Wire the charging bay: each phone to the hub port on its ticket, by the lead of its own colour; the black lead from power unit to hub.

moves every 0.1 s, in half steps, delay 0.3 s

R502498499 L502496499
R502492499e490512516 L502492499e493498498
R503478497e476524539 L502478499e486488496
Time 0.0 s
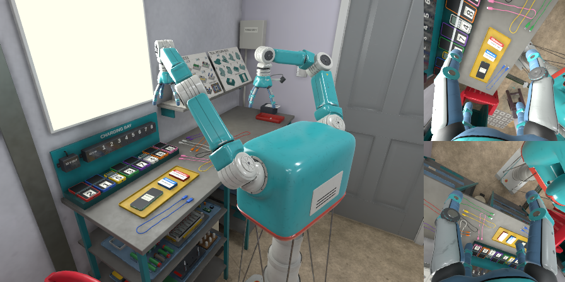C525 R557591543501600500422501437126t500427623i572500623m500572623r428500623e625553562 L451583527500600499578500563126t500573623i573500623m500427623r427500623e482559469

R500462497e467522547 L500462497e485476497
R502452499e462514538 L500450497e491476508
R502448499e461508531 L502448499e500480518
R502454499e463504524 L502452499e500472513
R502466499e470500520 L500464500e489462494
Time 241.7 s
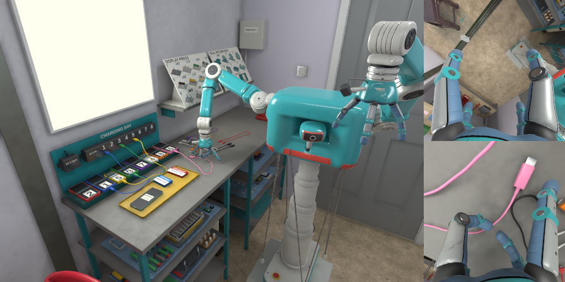C525 R488686582500600500553500585010t500488609i592500612m500511608r406500610e503570617 L597567399500600500416500554126t500573623i573500623m500427623r427500623e646546442

Rt500497502r498500498
Rr501500500
R498500501i504500497r498500498
Rt500499501r496500497
Ri504500496
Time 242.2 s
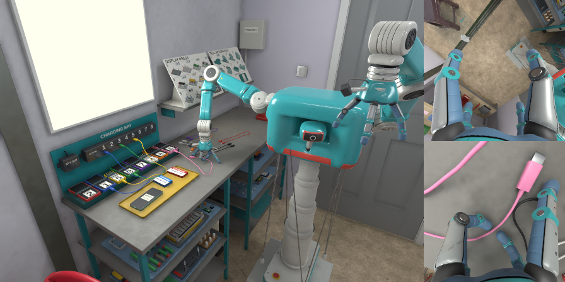C525 R488689582500600500552500586014t500486610i592500612m500514610r406500611e501573616 L597567399500600500416500554126t500573623i573500623m500427623r427500623e646546442

Rt500503501m500497501
Rt500504501i502500498m500496501
Rt500504501
R501500502t500504500m500495500
Rt500504500m500495500
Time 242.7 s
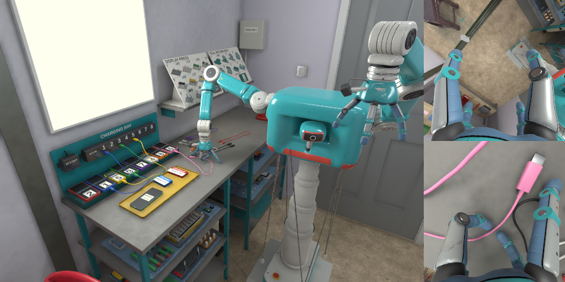C525 R488689582500600500552500586012t500487611i594500611m500513611r404500608e501573616 L597567399500600500416500554126t500573623i573500623m500427623r427500623e646546442

Rt500504500m500495500
Rt500504501m500496501
Rt500504501m500496501
Rt500505500m500495501
R501500502t500502499m500497498r501500501
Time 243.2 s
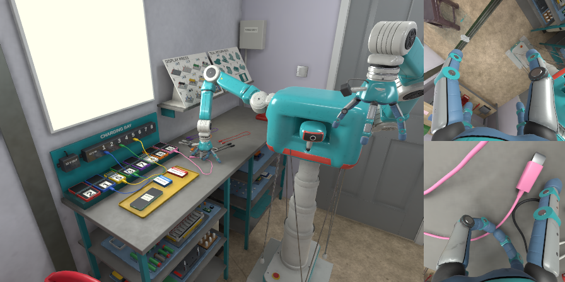C525 R488689582500600500552500586000t500494611i594500611m500506611r403500608e501573616 L597567399500600500416500554126t500573623i573500623m500427623r427500623e646546442

Rt500506495i501500499m500491493r503500503
R501500502t500510492i498500502m500486489r505500504
Rt500510492i495500504m500485488r505500504
Ri494500504r505500504
Rt500510492i494500504r505500504
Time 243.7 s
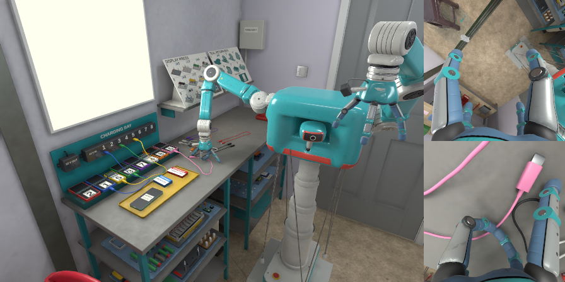C525 R488689582500600500552500585000t500495612i594500611m500506612r405500609e501572616 L597567399500600500416500554126t500573623i573500623m500427623r427500623e646546442

Ri495500504r505500504
Ri494500504r505500504
R500500500r506500504
hold
R500502500500500500500
Ri494500504r506500504
hold
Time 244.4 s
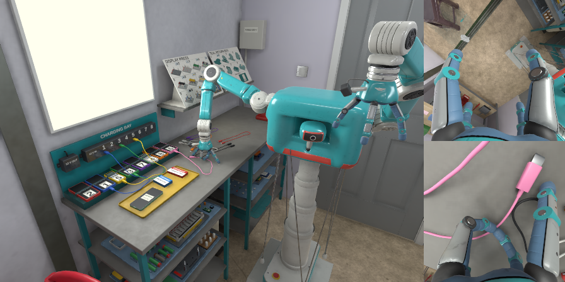C525 R488688582500600500552500585000t500495612i589500614m500506612r411500614e501572616 L597567399500600500416500554126t500573623i573500623m500427623r427500623e646546442

R500498500
R503494497
R506492492500502500500
R511490485500506500500i494500504r506500503
R516488476498510501500i494500503r504500503
R519490467498512501500r504500502
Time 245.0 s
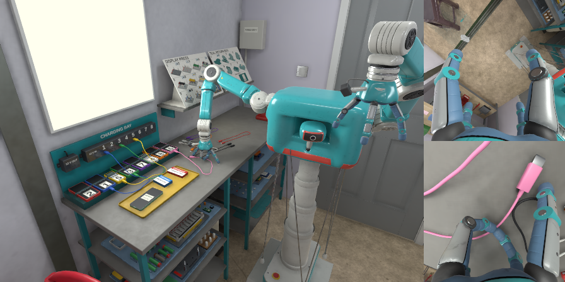C525 R488688582500600500552500585000t500495612i587500616m500506612r413500616e501572616 L597567399500600500416500554126t500573623i573500623m500427623r427500623e646546442

R524494461500514500500i497500501r504500502
R523496459500514500500i496500502r501500500
R521498463500512500500i496500502r502500501
R518500472500510500500r502500501
R511498482500506500500r503500501
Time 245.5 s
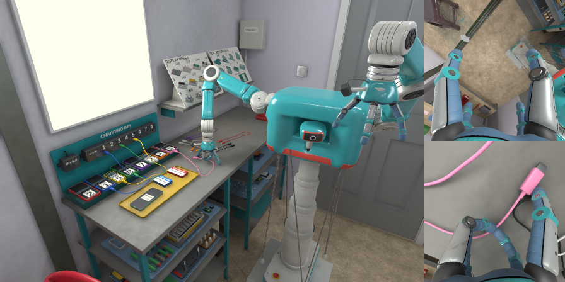C525 R492686575500600500560500580000t500495612i579500620m500506612r420500620e500573615 L597567399500600500416500554126t500573623i573500623m500427623r427500623e646546442

R508498491
R503498497r502500501
hold
hold
Rt500508493i499500500m500487489r499500499
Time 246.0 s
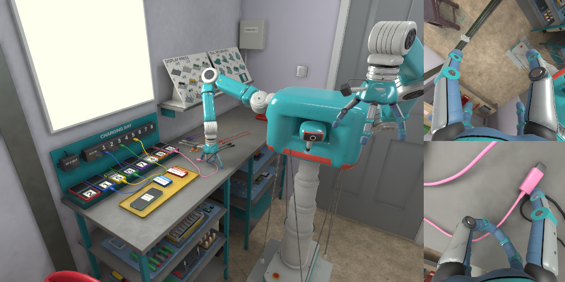C525 R496686568500600500566500576000t500495612i578500621m500506612r423500621e498576613 L597567399500600500416500554126t500573623i573500623m500427623r427500623e646546442

Rt500499496i508500496m500497494r491500495
Rt500489499i511500493m500508498r486500492
R501498502500502500500t500486499i515500491m500513499r485500491
R501498502t500488501i511500492m500514502r488500492
Ri508500494m500508501r493500494
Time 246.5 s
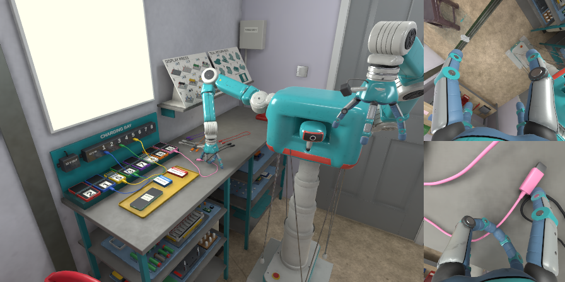C525 R496686568500600500565500576000t500494611i581500619m500506611r420500619e498576613 L597567399500600500416500554126t500573623i573500623m500427623r427500623e646546442

Ri505500496m500503501r496500496
Rr497500497
hold
Rt500501500
hold
R500494500
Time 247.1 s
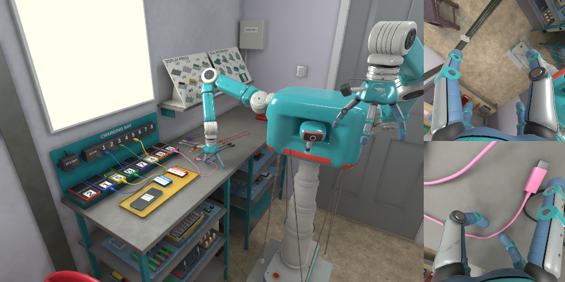C525 R496686568500600500566500575025t500480611i596500608m500519611r408500612e498576613 L597567399500600500416500554126t500573623i573500623m500427623r427500623e646546442

R500488500
R500478503500498500500
R491470508500494500500
R479464515500488500500
R461466525499480498500
R440472538499470498500
R437480541500466500500
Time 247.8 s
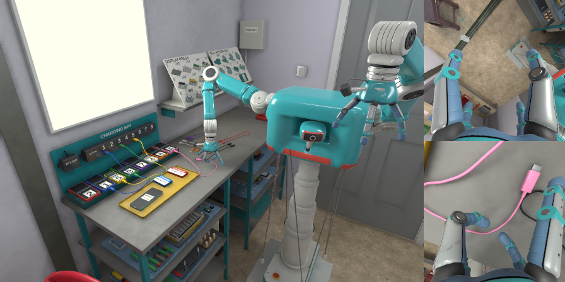C525 R495682568500600500565500576024t500481611i596500608m500519611r408500612e500573615 L597567399500600500416500554126t500573623i573500623m500427623r427500623e646546442

R448486534498470501500
R467490523500482500500
R485494510500492500500
hold
hold
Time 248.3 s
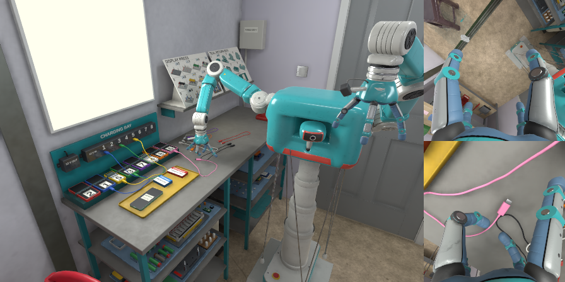C525 R481676577500600500544500590024t500481611i596500608m500519611r407500612e505567618 L597567399500600500416500554126t500573623i573500623m500427623r427500623e646546442

hold
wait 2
R497516505500488500500
R492534509501476502500
R491544511501474502500
R492546509500476500500
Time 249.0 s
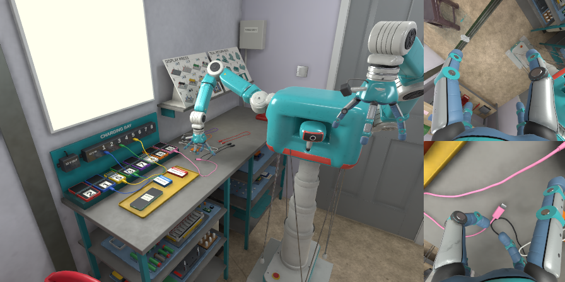C525 R479675578500600500540500591024t500481611i596500608m500519611r407500612e505567618 L597567399500600500416500554126t500573623i573500623m500427623r427500623e646546442

R498536507500486500500
R500526503
R498516501
R501508502500500500500
R501502502r498500498
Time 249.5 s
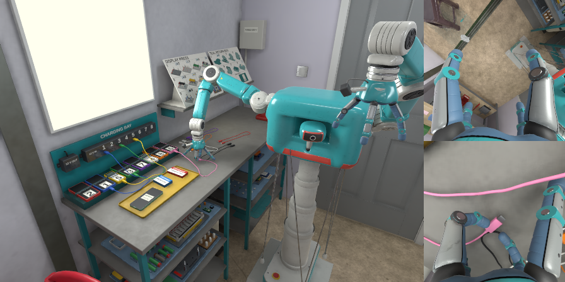C525 R478687580500600500521500598024t500481611i596500608m500519611r407500612e500574615 L597567399500600500416500554126t500573623i573500623m500427623r427500623e646546442

Rr498500498
Rr497500498
Rt500499501r497500497
Rt500503501m500496501r496500496
R501496502t500504501r498500498
R501494502m500495500
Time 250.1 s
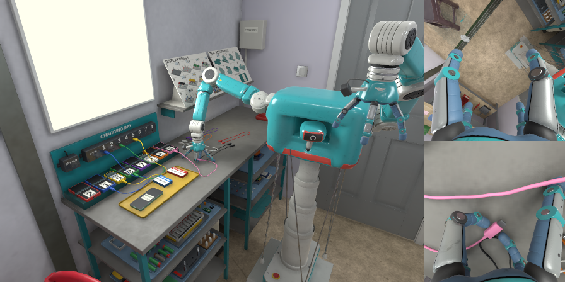C525 R477689580500600500521500598024t500481611i596500608m500519611r407500611e499575614 L597567399500600500416500554126t500573623i573500623m500427623r427500623e646546442

R500494500t500504500m500495500
Rt500505500m500495500
Rt500505500m500495500
R501496502t500501499m500497498
Rt500503496i498500502m500493494r503500503
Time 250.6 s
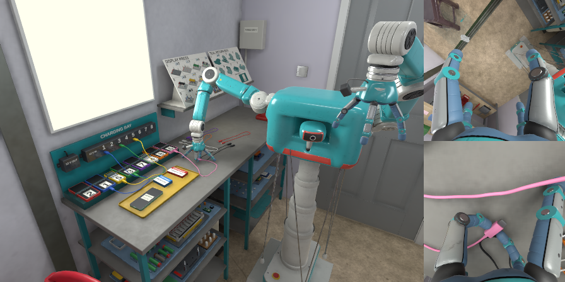C525 R477688580500600500521500598015t500486612i596500608m500514611r404500608e499575614 L597567399500600500416500554126t500573623i573500623m500427623r427500623e646546442

Rt500505494i495500504m500490492r505500504
Rt500506495i493500505r505500504
Rt500506496i494500504r505500504
Ri495500504r505500504
Ri494500504r505500504
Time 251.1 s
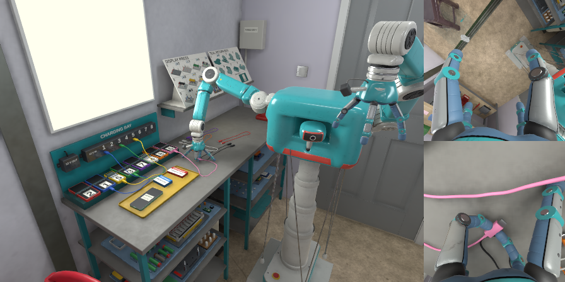C525 R477688580500600500521500598011t500487611i595500610m500512611r406500610e499575614 L597567399500600500416500554126t500573623i573500623m500427623r427500623e646546442

Rt500505498i496500503m500493496r503500502
Rt500502499i501500499m500497499r499500499
Rt500499500i501500499m500501500
Rt500497500i501500499m500502500
Rt500496499i501500499m500503499r499500499
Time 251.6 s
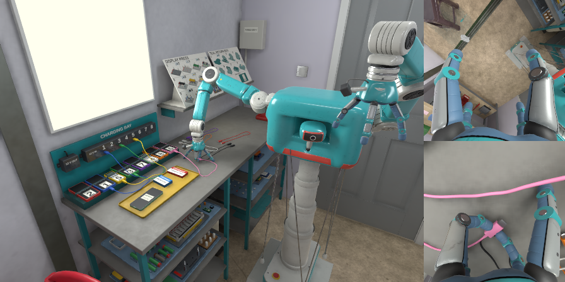C525 R477688580500600500521500598011t500488611i587500616m500512611r412500615e499575614 L597567399500600500416500554126t500573623i573500623m500427623r427500623e646546442

Rt500496499m500504499
Rt500498500m500503500
hold
hold
hold
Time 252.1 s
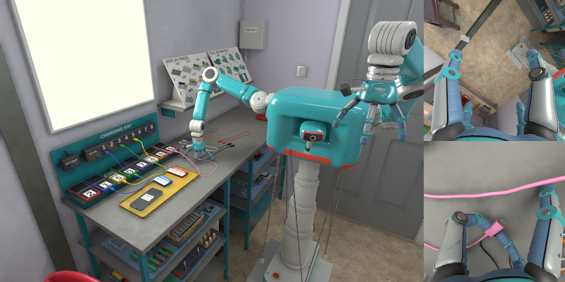C525 R477688580500600500521500598019t500483610i589500614m500515610r410500613e499575614 L597567399500600500416500554126t500573623i573500623m500427623r427500623e646546442

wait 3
R498496501
hold
Ri502500499m500501500r498500499
Ri504500497r496500497
Ri505500496r496500497
Rt500499500i504500496r497500498
Rt500504500i504500497m500496500r497500497
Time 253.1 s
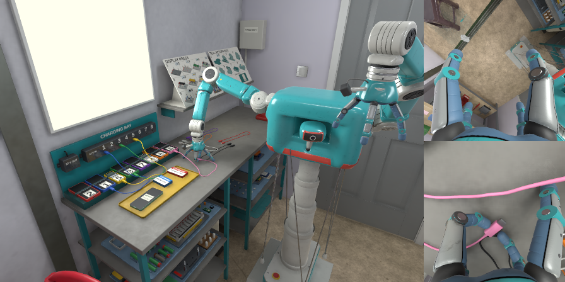C525 R477688580500600500521500598021t500483611i590500613m500517611r408500612e499575614 L597567399500600500416500554126t500573623i573500623m500427623r427500623e646546442

Rt500505500
Rm500495500
Rt500504500m500495500
Rt500504500m500495500
Rt500500499m500499500
